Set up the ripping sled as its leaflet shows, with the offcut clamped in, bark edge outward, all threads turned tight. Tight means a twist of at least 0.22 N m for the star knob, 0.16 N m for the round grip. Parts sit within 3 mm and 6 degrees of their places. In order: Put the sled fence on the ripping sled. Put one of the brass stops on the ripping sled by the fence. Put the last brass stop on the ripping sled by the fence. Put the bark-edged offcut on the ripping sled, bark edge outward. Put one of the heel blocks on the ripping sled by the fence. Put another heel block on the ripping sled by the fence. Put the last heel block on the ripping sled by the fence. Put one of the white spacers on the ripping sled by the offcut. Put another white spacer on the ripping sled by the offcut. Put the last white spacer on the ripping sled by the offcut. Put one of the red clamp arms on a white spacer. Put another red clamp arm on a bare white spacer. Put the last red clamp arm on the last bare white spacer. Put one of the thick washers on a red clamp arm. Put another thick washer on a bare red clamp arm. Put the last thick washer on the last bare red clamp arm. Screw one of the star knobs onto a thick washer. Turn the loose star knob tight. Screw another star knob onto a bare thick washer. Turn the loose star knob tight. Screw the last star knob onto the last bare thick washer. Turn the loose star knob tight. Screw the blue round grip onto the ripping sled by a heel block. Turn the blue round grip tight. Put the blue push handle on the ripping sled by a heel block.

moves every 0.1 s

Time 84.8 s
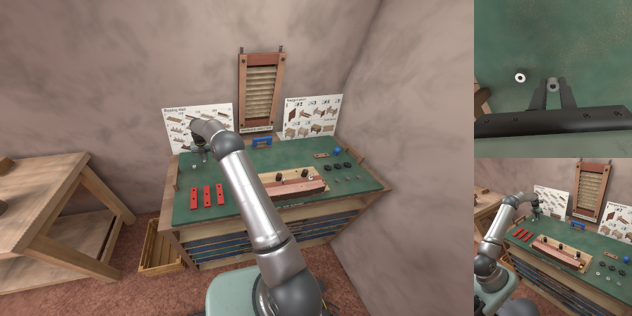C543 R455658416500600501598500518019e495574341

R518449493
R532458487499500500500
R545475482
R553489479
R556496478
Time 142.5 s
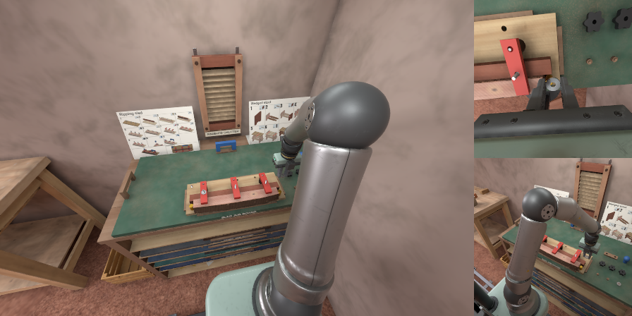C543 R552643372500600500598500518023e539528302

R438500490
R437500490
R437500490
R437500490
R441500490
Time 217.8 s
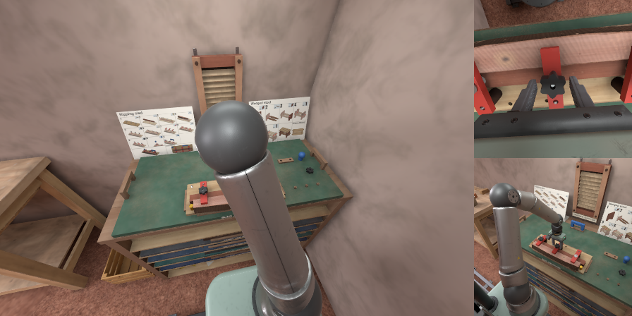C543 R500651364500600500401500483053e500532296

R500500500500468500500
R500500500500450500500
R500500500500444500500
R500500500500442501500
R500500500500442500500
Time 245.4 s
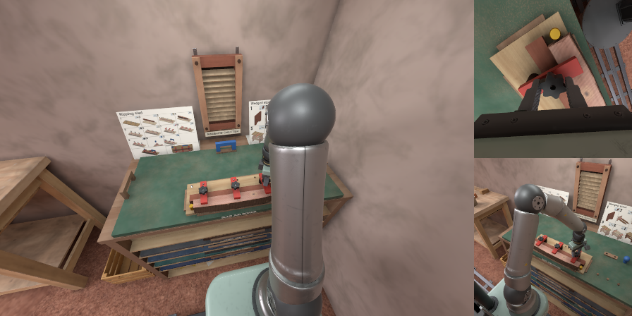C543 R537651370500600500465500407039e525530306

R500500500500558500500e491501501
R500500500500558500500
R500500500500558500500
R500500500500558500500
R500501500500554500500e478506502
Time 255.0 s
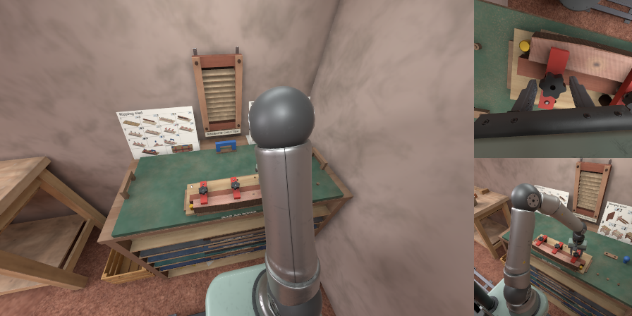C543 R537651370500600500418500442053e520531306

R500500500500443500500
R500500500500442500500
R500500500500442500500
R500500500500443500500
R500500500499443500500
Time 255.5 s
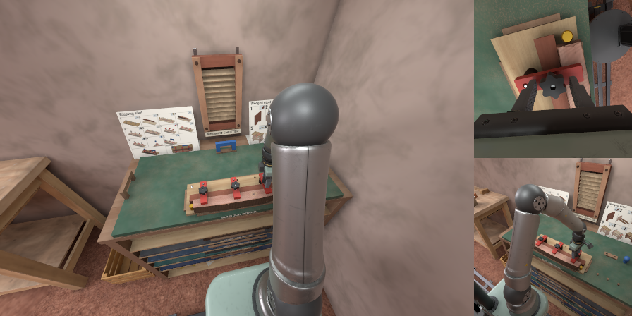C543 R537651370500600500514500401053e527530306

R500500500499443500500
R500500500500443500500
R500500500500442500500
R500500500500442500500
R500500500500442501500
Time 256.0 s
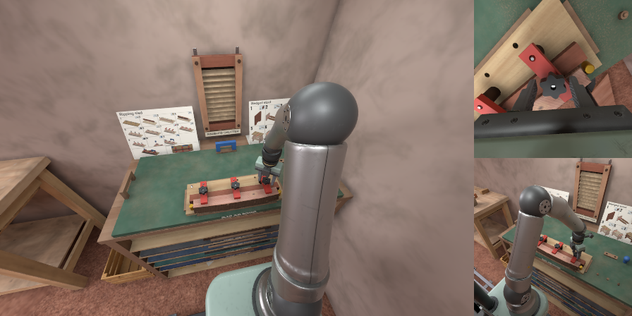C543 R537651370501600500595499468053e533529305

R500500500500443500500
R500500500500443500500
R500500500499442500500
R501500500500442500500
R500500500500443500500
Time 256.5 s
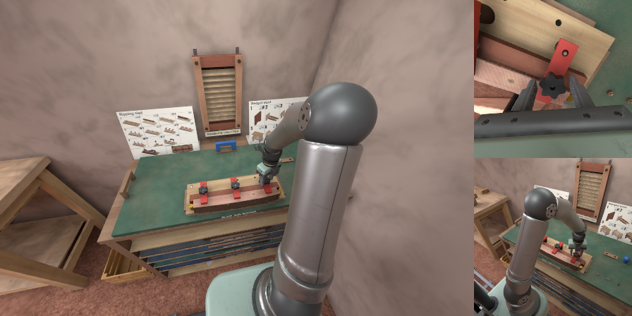C543 R537651370500600500571500570053e540530305

R500500500500443500500
R500500500500442500500
R500500500500442500500
R500501500500443500500
R500501500500443500500
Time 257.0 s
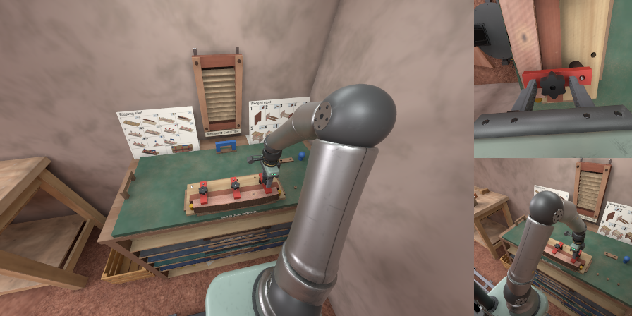C543 R537652370500600500470500595053e546530305

R500500500500443500500
R500499500500442500500
R500500500500442500500
R500500500500443500500
R500500500500447501500e522506501
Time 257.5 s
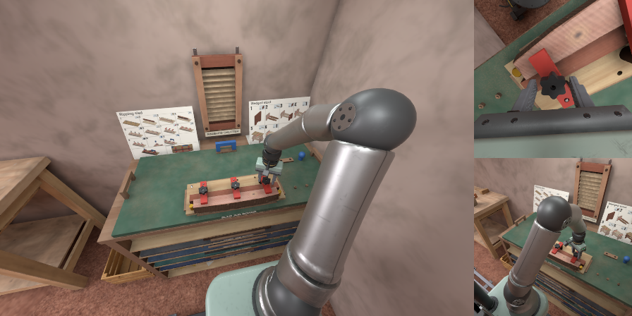C543 R537651370500600500401500517053e554532305

R500500500500467501500
R501500500500489500500
hold
R499500500500500500500
R500500500500500500460
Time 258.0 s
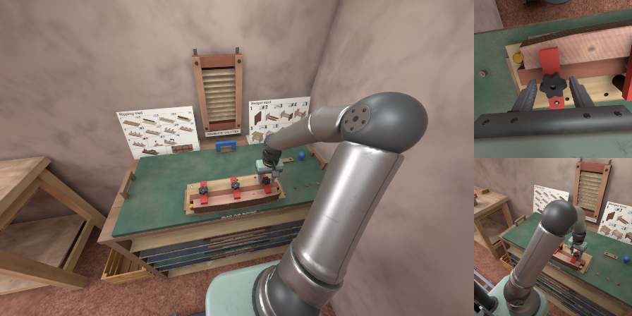C543 R537651370500600500401500487053e558533305

R500500500500500500460
R500500500500500500490
R500500500500500500490
R500500500500504500490
R500501500500525500500
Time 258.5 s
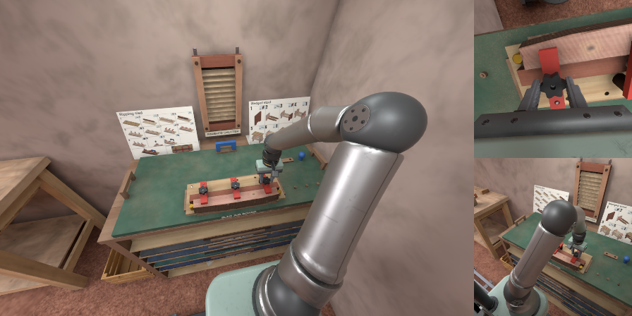C543 R537651370500600500400500494040e558533305

R500501500500547500500
R500501500500556500500
R500501500500557500500
R500501500500557500500
R500501500500558500500
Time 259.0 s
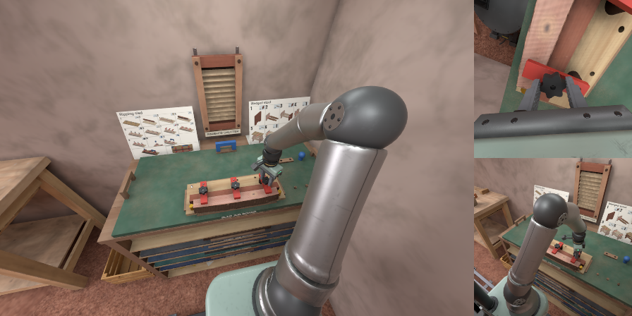C543 R537652370500600500446500584040e550531305

R500501500500558500500
R500501500500557500500
R500501500500557500500
R500501500500558500500
R500501500500558500500
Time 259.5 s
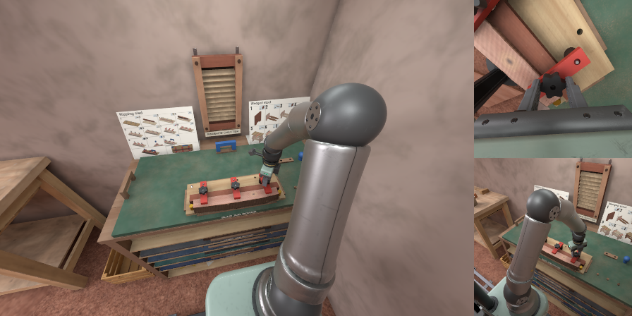C543 R537652370500600500551500586040e542530305

R500501500500558500500
R500501500500557500500
R500501500500558500500
R500501500500558500500
R500501500500557500500
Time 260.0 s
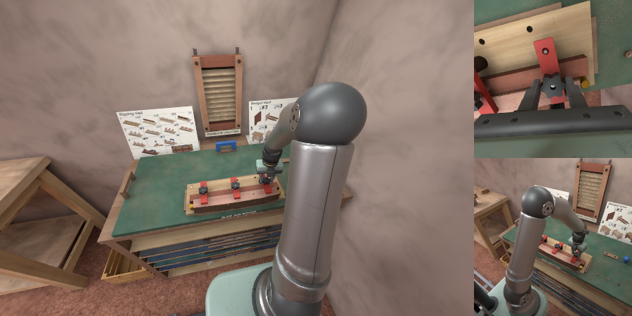C543 R537652370500600500600500494040e535530305

R500501500500557500500
R500501500500558500500
R500501500500558500500
R500501500500558500500
R500501500500557500500
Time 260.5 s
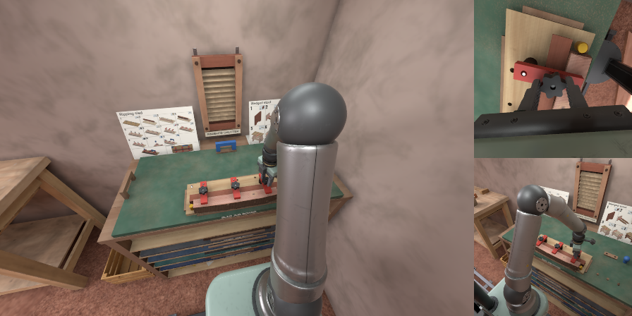C543 R537652370500600500539500408040e529530306

R500501500500557500500
R500501500500558500500
R500501500500558500500
R500501500500557500500
R500501500500558500500e490502501
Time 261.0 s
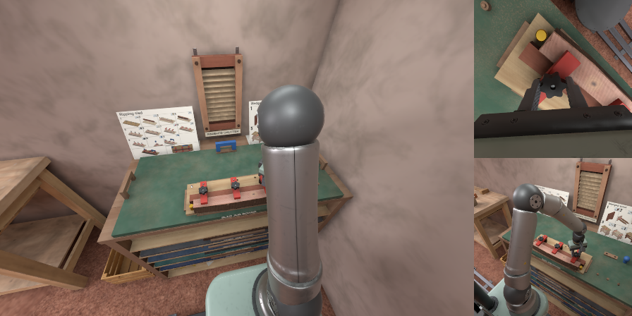C543 R537652370500600500436500423040e522531306

R500501500500558500500
R500501500500558500500
R500501500500558500500
R500501500500554500500
R500501500500535500500e485505502
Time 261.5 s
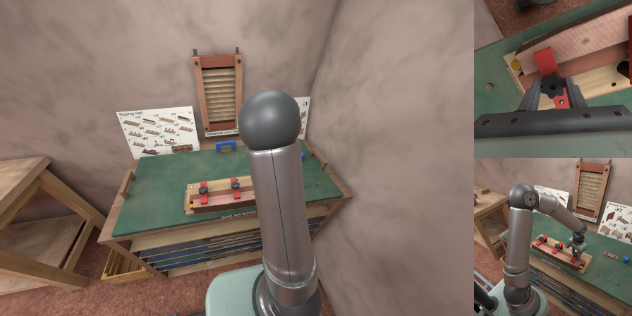C543 R537652370500600500401500514039e515532307

hold
hold
hold
R500501500500502500516
hold
hold
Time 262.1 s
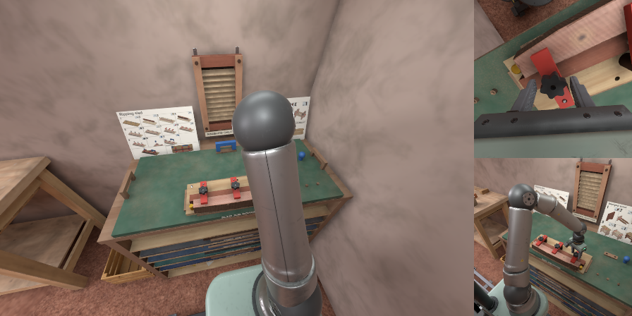C543 R537652370500600500402500519055e513533307

hold
hold
hold
R500494500
R502485501e495497493
R505480505500495500500e496497494
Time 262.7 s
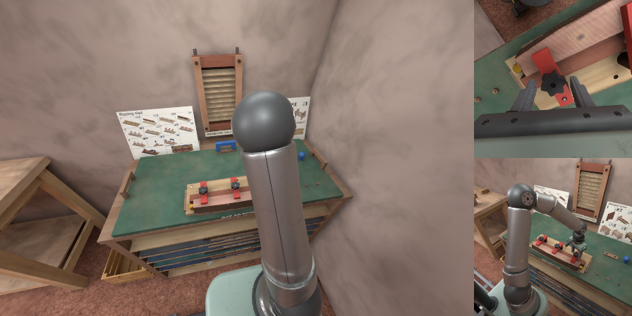C543 R538649370500600500402500519055e512532306

R509480510500486500500
R515484513500477500500
R518491516500471500500
R518498518499468500500
R520500520500466500500
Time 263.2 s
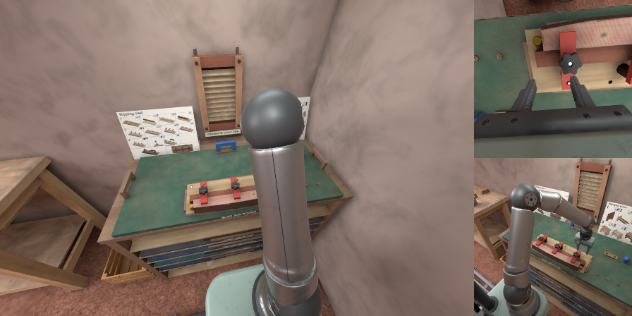C543 R545642378500600499403500475055e517533309

R521500520500466500500e519506516
R522501520500467500500
R522501520500467500500
R521501520500466500500
R521501520501466500500
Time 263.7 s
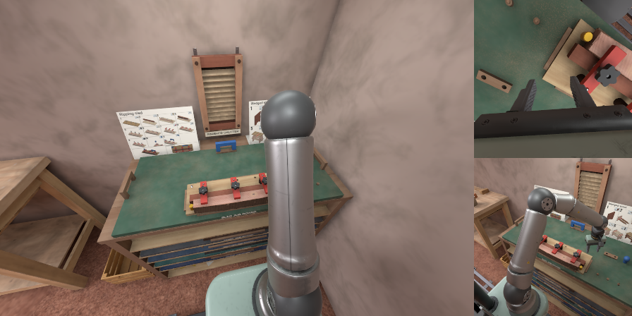C543 R557642389500600499438500422055e526537318

R521501520501466500500
R521501520500466500500
R521501520500467500500
R522501520500467500500
R522500520500466500500
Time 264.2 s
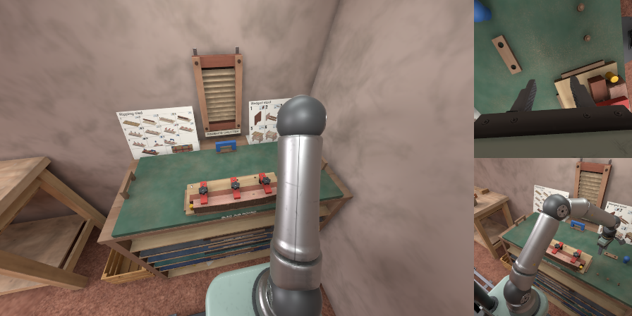C543 R569643400500600500498500400055e537543326

R521501520500466500500
R521501520500467500500
R521501520500467500500
R522501520501466500500
R521501520501466500500
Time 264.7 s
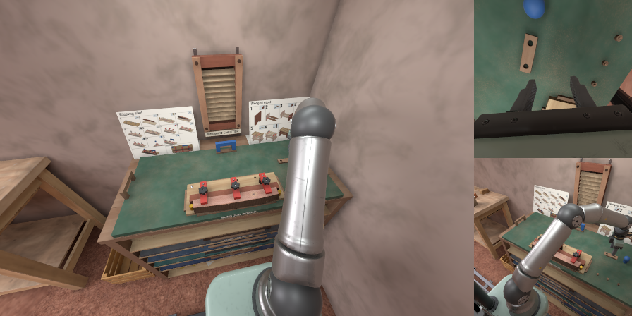C543 R581643411500600500558500419055e548552334

R521501520500466500500
R521501521500466500500
R522501520500467500500
R521501520500467500500
R521501521500466500500
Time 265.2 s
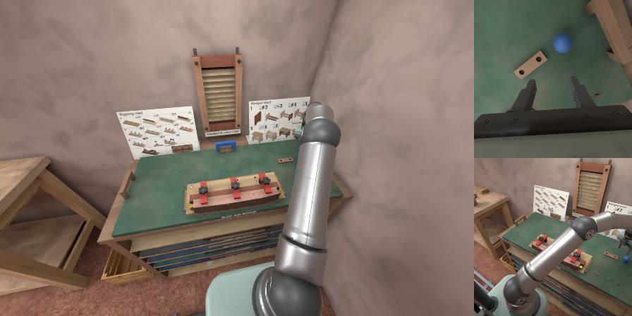C543 R593644422500600500595500470055e560565341

R520502519501467500500
R518504516501470500500
R513508513500477500500
R508514509500487500500
R504513504
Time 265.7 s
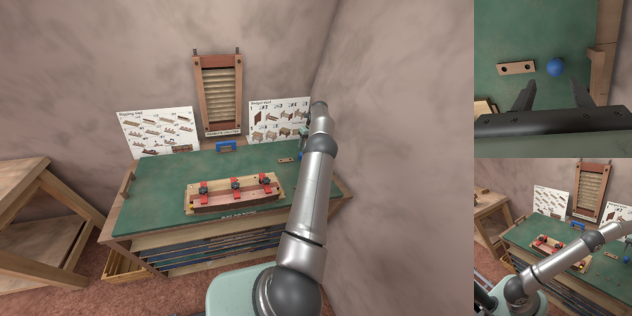C543 R601648430500600500598500518055e567581347

hold
hold
hold
R500507501
R501515501
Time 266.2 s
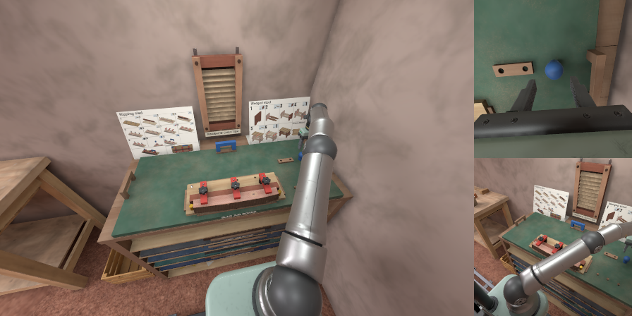C543 R602650431500600500598500518055e568583347

R502521501
R502523501
R501524501
R500523500
R500519500
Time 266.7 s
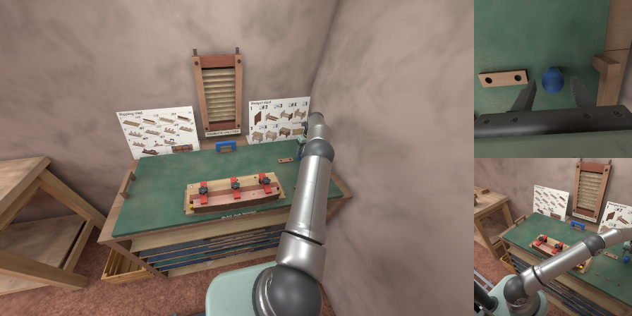C543 R602662431500600500598500518055e569588348

R500516500
R500509500
R500502500
hold
hold
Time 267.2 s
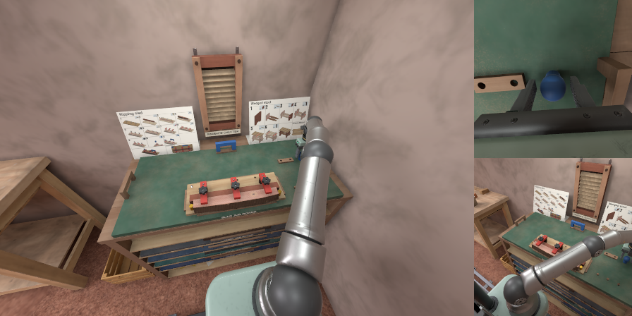C543 R602667431500600500598500518055e569589349

R500500500500500500460
R500500500500500500460
R500500500500500500461
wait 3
R500499500
R500492500
R499481500
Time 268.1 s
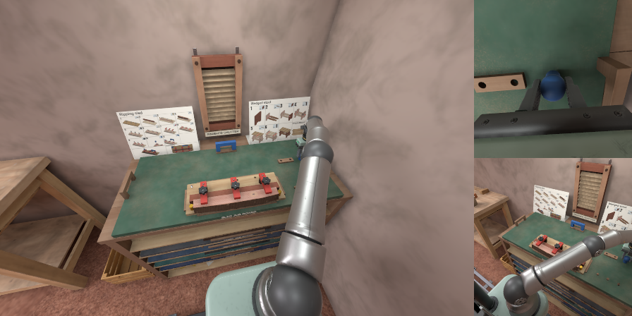C543 R602665431500600500598500518038e569589349

R497467499
R492458497499498500500
R481459493499488500500
R469468489500478500500
R458481485500470500500
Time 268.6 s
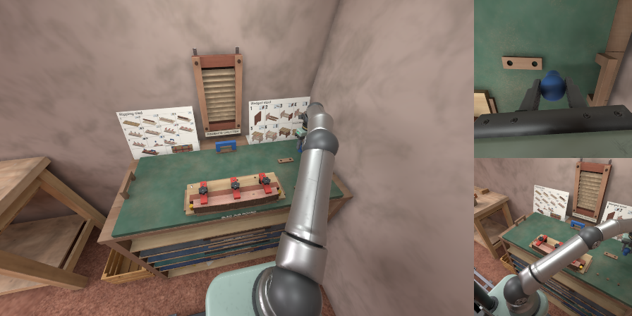C543 R594646428500600500594500535038e564573344

R451492482500465500500
R447498481500464500500
R445499480500464500500
R445500480499463500500
R445500481499463500500
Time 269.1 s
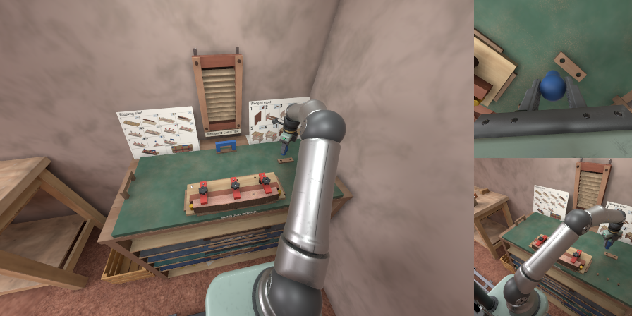C543 R565644418501600500550499587038e554553334

R446500481500463501500
R445500480500463501500
R445499480500464500500
R445499481500464500500
R446500481499463500500
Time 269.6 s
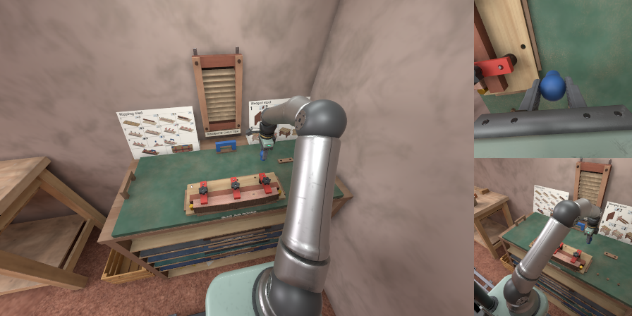C543 R535644407500600501481499598038e547545327

R446500480499463500500
R445500480500464500500
R445500480500464500500
R445500481500463501500
R445500481500463501500
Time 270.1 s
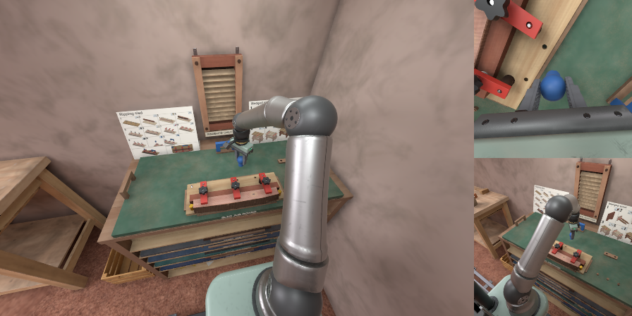C543 R504644396500600500421500562038e539542325

R446500480500464500500
R445500480500464500500
R445500480500464500500
R445500481500463500500
R445500481500463500500
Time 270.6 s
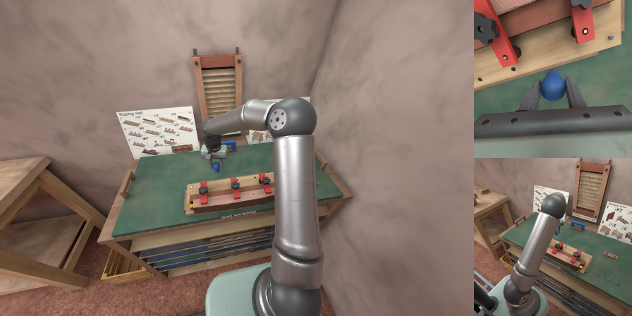C543 R474644385500600501400500496038e530544328

R446500480499464501500
R446500481500464501500
R449504482500465500500
R461516486500474500500
R476528491500485501500
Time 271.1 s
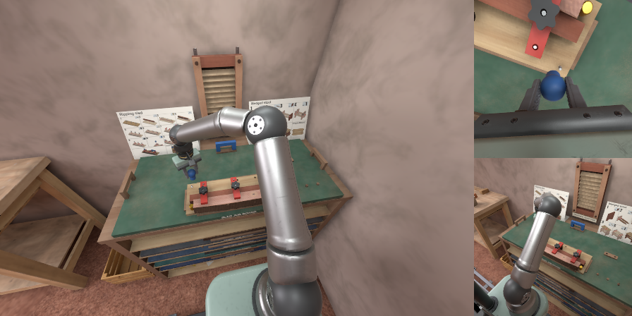C543 R447647375500600500422500437038e519552334

R490528496500493501500
R497521499
R500511500
hold
hold
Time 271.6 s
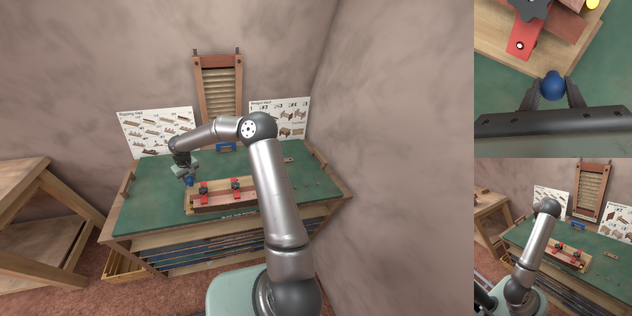C543 R444657374499600500426500432038e516557337

hold
R500504500
R500507500500500499500
R500508500
R500507500
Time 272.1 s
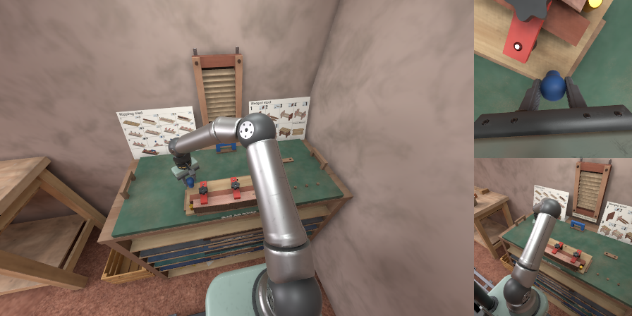C543 R444660374500600500426500432038e515558338

R501506500
R500505500500504500500
R500504500500524500500
R500503500500545500500
R500503500500554500500
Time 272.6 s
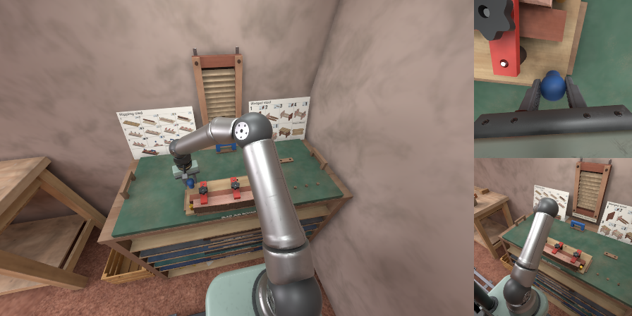C543 R444661374500600500404500472038e512557337

R500503500500556500500
R500503500500556500500
R500503500500557500500
R500503500500557500500
R500503500500557500500
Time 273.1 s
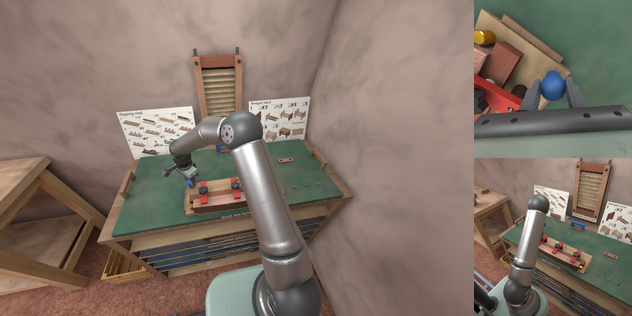C543 R444661374500600500429500570038e505553330

R500503500500556500500
R500503500500556500500
R501503500500557500500
R501503500500557499500
R501503500500557499500
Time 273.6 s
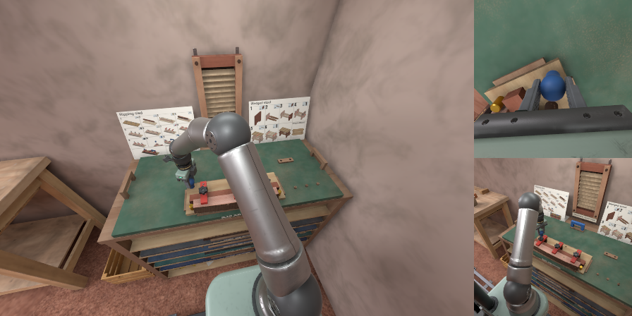C543 R444661374500600500527500596038e497550323

R501503500500556500500
R501503500500556500500
R500503499500557500500
R500503499500557500500
R500503499499556500500
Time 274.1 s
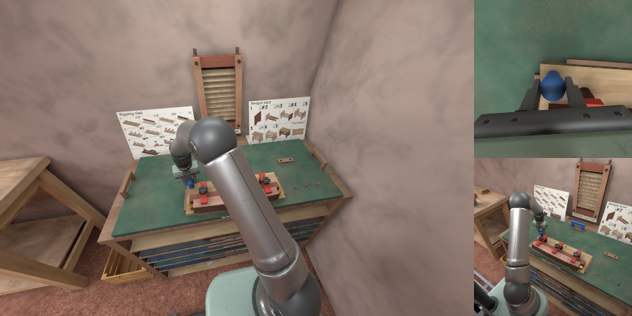C543 R444661374500600501597500524038e490549317

R500503499499557500500
R500503499500557500500
R500503499500556500500
R500503499500556500500
R500503499500557500500
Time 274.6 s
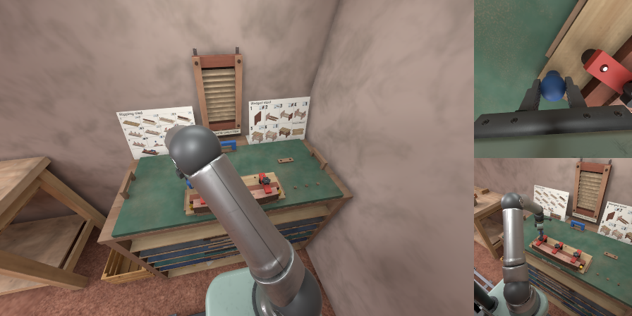C543 R444661374500600500568500426038e482550311

R500503499500557500500
R500503499500556500500
R500503500500557500500
R500503500500557500500
R500503500500556500500
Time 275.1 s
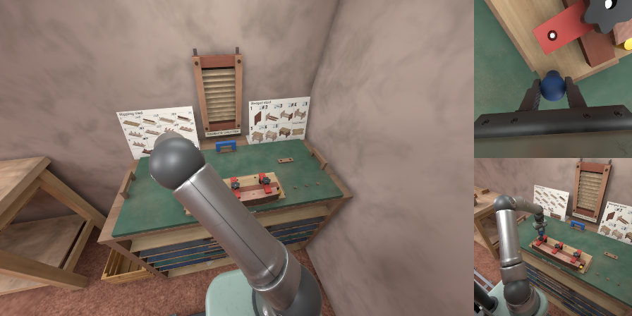C543 R444661374500600500468500405038e474553305

R500503500500556500500
R500503500500553500500
R500503500500533500500
R500503500500512500500
hold
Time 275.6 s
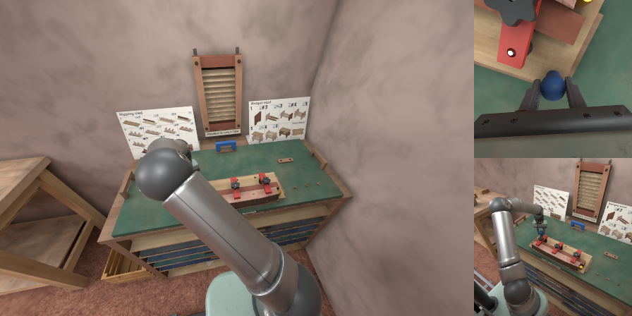C543 R444661374500600500419500441038e469556301

hold
R500503500500500500514
hold
hold
hold
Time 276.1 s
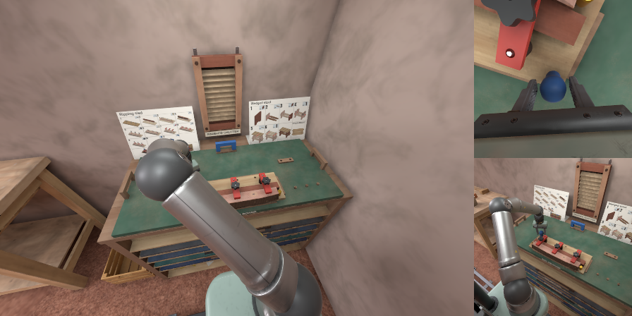C543 R444662374500600500419500441052e468556301

R500500500500496500500
R500500500500477500500
R500499500500456500500
R500499500500446500500
R500500500500444500500
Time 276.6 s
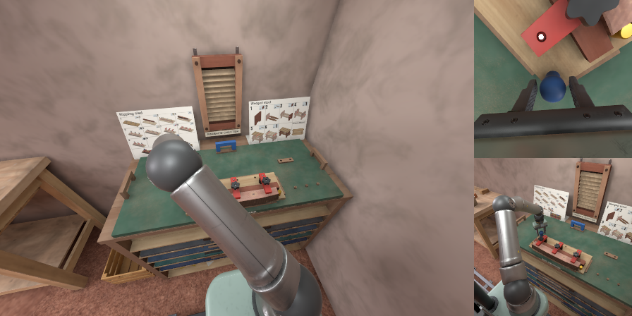C543 R444662374500600500474500404052e473554304

R500500500500444500500
R500500500500445500500
R500500500500444500500
R500499500500444500500
R500499500499445500500
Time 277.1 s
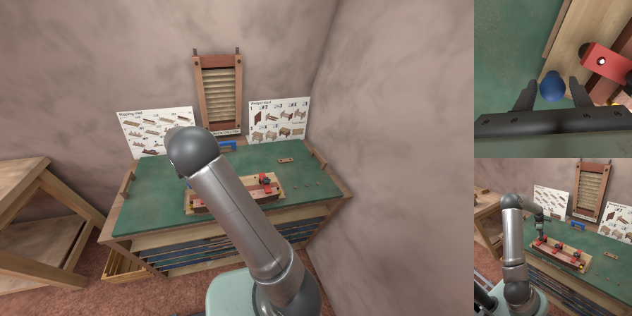C543 R444662374500600500572500430052e481551310

R500500500500445500500
R500500500500444500500
R500500500500444500500
R500500501500445500500
R500500500500445500500
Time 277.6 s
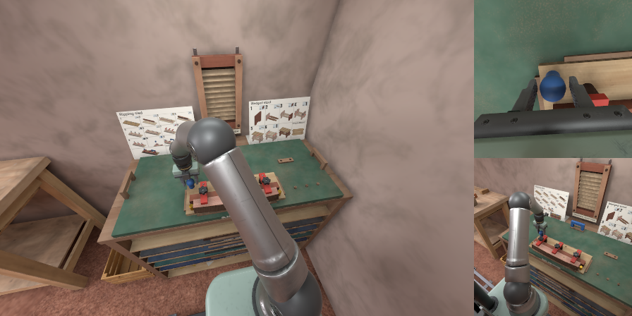C543 R444662374500600500596500529052e489550317

R500500499500444500500
R500500500500444500500
R500500500500445500500
R500500500500445500500
R500500500500444499500
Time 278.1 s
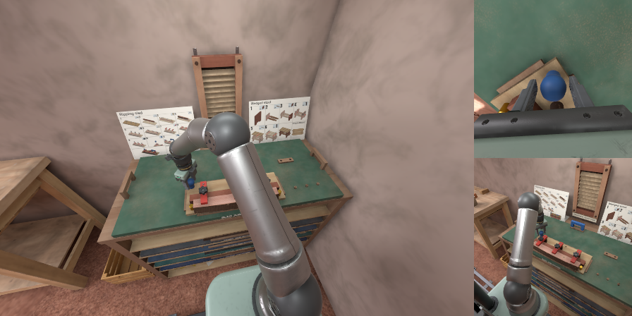C543 R444661374500600500521500598052e497550323

R500500500500444500500
R500500500500445500500
R501500500500445500500
R500500500500444500500
R500500500500444500500
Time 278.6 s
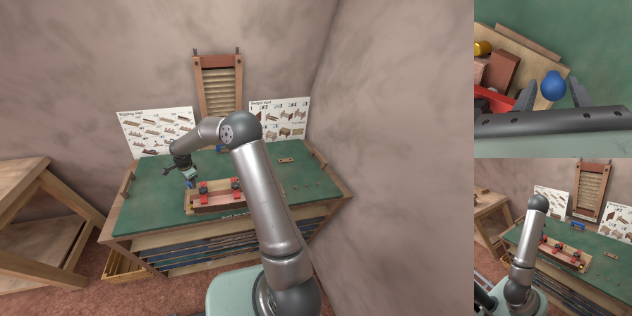C543 R444661374500600500424500565052e505553330

R500500500500445500500
R500500500500445500500
R500499500500444500500
R500500500500444500500
R500500500500445500500
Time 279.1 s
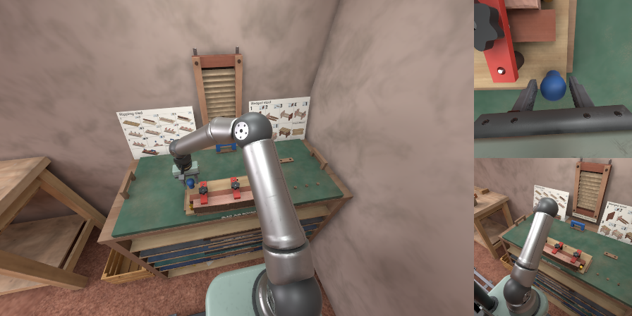C543 R444661374500600500406500466052e512557336

R500500500500449500500
R500500500500468500500
R500500500500489500500
hold
hold
R500501500500500500460
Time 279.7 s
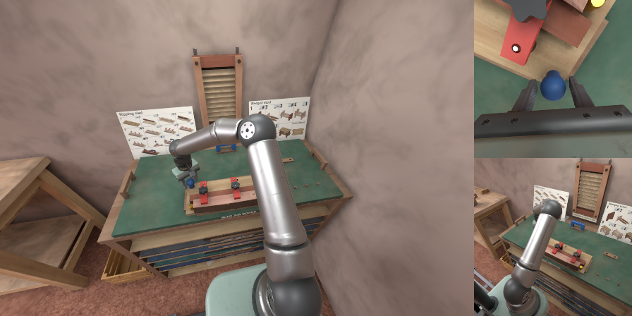C543 R444661374500600500426500432052e515559339

R500500500500500500460
R500500500499500500460
R500500500500500500490
R500500500500513500490
R500500500500536500490
